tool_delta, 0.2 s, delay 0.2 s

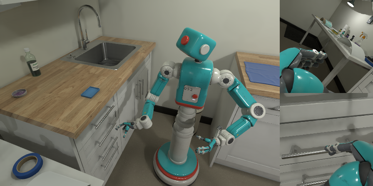R -110 744 659, -65 57 -51, -62 0 79, 63, tips 10 -8 81, 16 68 83, 4 70 83, -7 27 43, -14 26 39. L 280 659 519, -97 0 25, 25 -1 97, 63, tips 10 8 81, 14 -69 82, 3 -70 83, -8 -70 80, -19 -69 68. Camera 1451, 0 58 82, 100 0 0

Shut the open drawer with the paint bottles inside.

done
